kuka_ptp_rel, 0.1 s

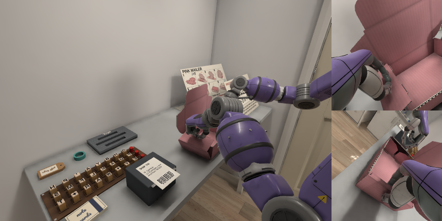R joints 53 33 -33 91 73 -75 -67, 494 -124 46, 17 1 -99, -1 100 1, 0, tips 15 41 122, 16 60 123, 7 45 63, -10 44 55. L joints 34 24 -25 120 17 -75 34, 480 95 85, 9 -22 -97, -99 8 -11, 0, tips 17 -42 119, 21 -55 120, 6 -43 72, -10 -40 63. Torso joints 461. Base. Camera 177 614 449, 62 -68 -39, -73 -68 1

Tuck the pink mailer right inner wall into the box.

L: PTP_REL {A1 -0.60, A2 2.91, A3 0.70, A4 -0.27, A5 4.51, A6 3.95, A7 -3.74}
L: GRIP(33.6)
L: SET_thumb({thumb_x -0.7, thumb_y -2.6, thumb_z -0.2})
L: SET_index({index_x -1.1, index_y 0.1, index_z -0.9})
